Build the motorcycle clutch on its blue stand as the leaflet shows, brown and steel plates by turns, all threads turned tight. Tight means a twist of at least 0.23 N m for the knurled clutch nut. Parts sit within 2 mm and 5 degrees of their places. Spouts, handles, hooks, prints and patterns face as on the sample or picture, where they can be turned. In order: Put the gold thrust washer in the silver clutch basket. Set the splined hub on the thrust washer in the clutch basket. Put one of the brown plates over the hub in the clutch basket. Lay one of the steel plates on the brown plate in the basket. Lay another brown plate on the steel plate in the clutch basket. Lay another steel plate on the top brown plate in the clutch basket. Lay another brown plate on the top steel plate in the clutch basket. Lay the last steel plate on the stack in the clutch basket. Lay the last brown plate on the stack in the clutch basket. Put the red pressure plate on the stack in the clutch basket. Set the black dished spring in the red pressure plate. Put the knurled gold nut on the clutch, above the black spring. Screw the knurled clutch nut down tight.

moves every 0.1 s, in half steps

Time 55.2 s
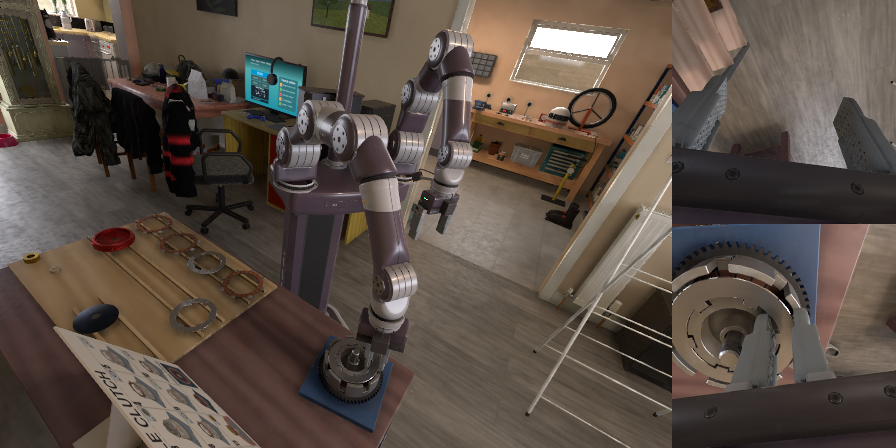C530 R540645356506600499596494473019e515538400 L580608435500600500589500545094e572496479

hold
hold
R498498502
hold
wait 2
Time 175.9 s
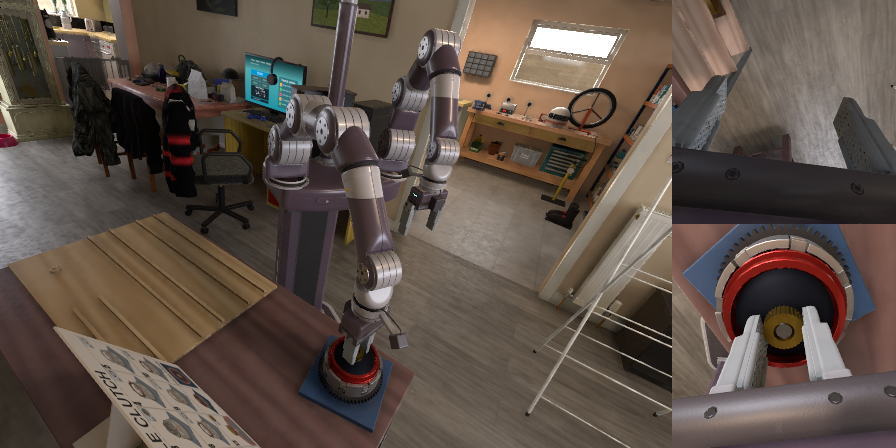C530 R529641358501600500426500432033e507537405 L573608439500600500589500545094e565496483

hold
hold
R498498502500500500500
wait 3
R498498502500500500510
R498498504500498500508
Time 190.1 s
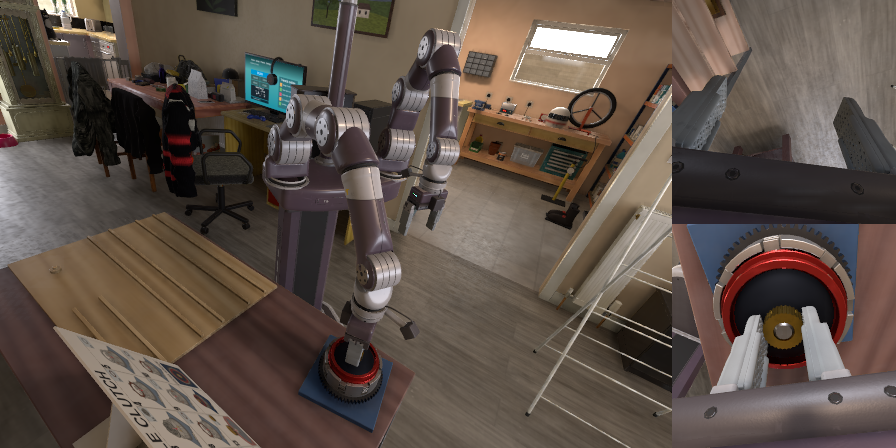C530 R529641358500600500463500407035e507537405 L573608439500600500589500546094e565496483

hold
hold
hold
R498492502500502500500
R498476504500504500500
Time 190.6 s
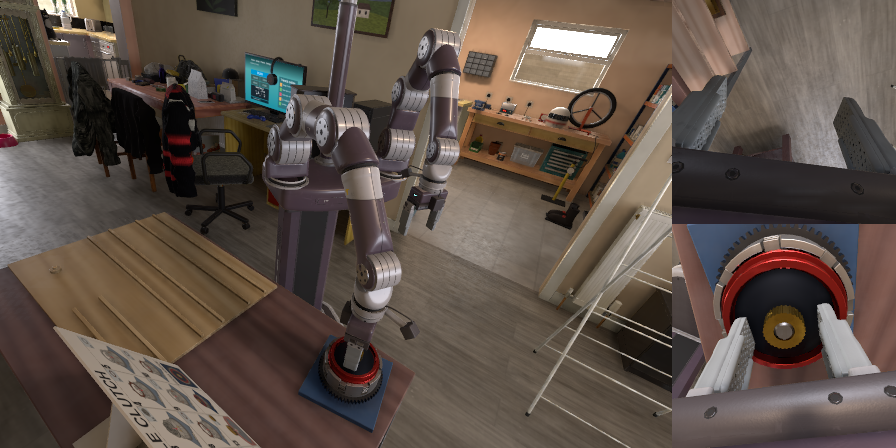C530 R529641358500600500462500407056e507537405 L573608439500600500589500545094e565496483

R496456506
R495432512
R487418525
R477418547502500502500
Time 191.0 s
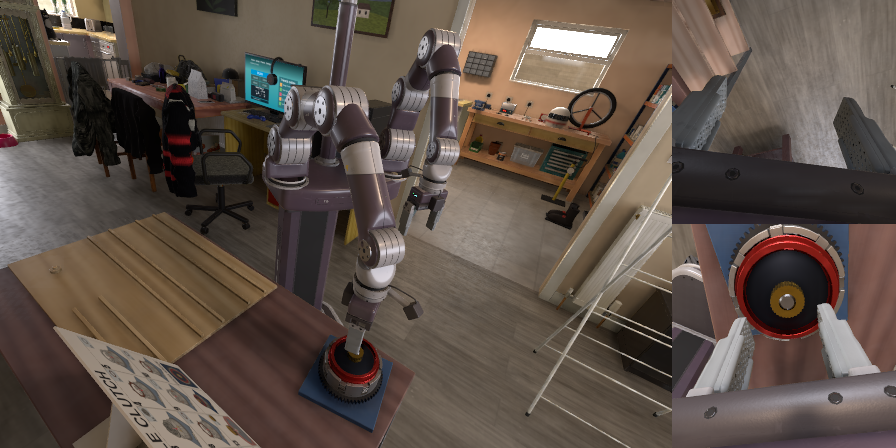C530 R527628361501600500461500408056e504526409 L573608439500600500589500545094e565496483

R468428564
R464444572
R466460568
R475474552
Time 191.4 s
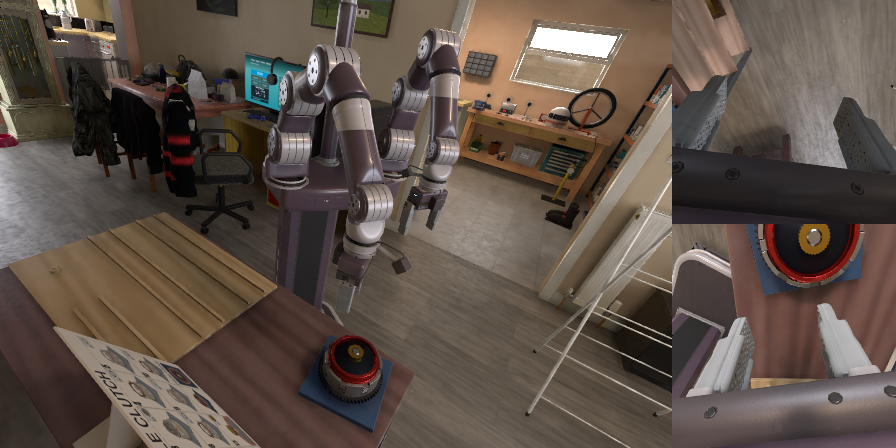C530 R520616375500600500461500408056e499512421 L573607439500600500589500545094e565496483

R484484533
hold
hold
R500498502500500500500
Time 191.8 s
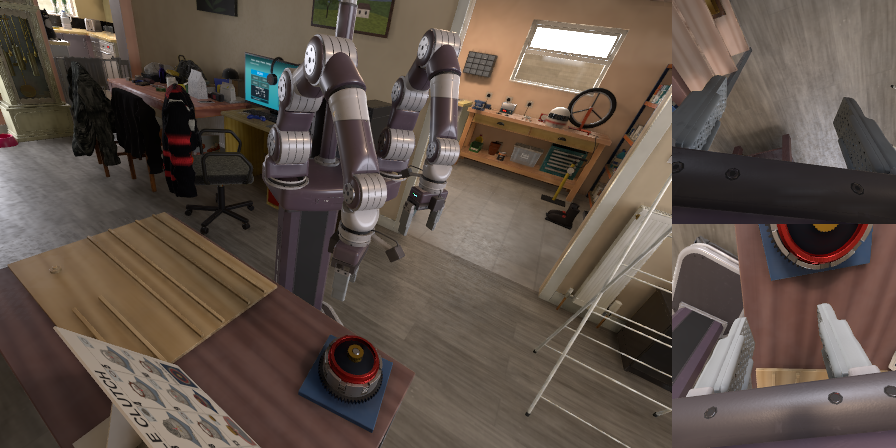C530 R519614378500600501461500408056e497509424 L573608439500600500589500546094e565496483

hold
hold
hold
hold
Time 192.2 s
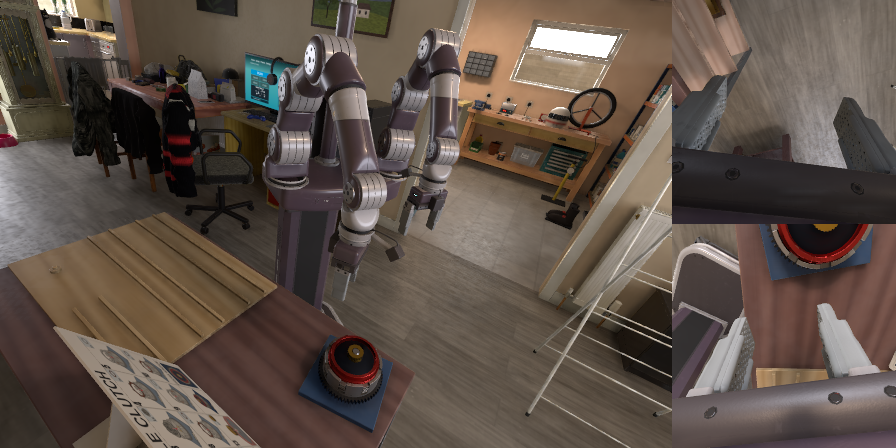C530 R519614379500600500461500408056e497509424 L573607439500600500589500545094e565496483

hold
hold
hold
hold
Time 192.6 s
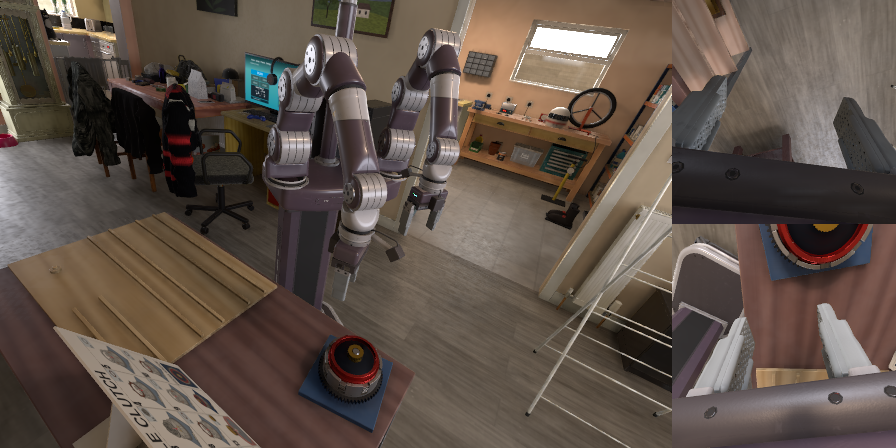C530 R519614379500600501461500408056e497509424 L573608439500600500589500545094e565496483

hold
hold
hold
hold
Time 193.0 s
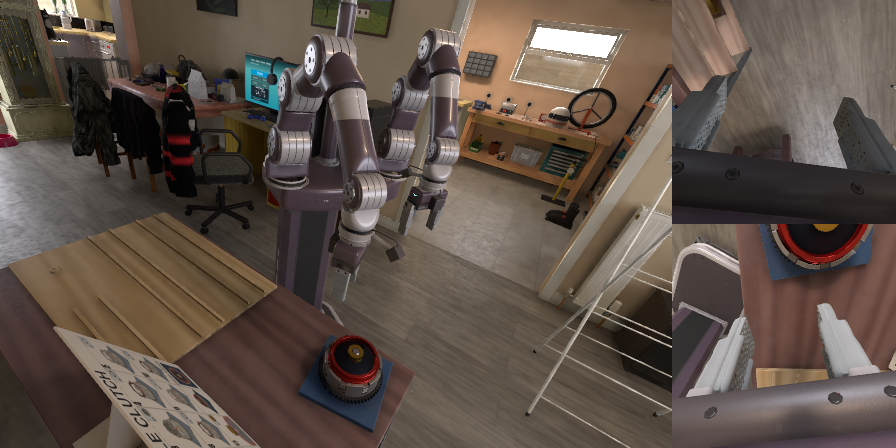C530 R519614379500600501461500408056e497509424 L573608439500600500589500545094e565496483

done
